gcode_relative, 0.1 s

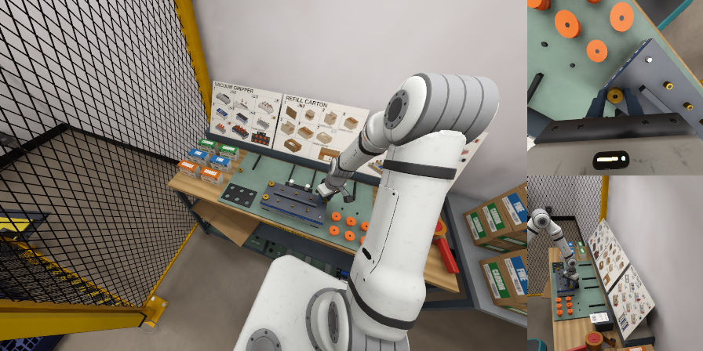R 477 123 879, 0 0 -100, -79 61 0, 35. Base. Camera -9 184 1574, 55 28 -79, 46 -89 0

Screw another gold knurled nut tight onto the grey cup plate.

G91 G1 X0.0 Y-0.1 Z-0.8 A-0.2 B0.1 C12.0 S35.1
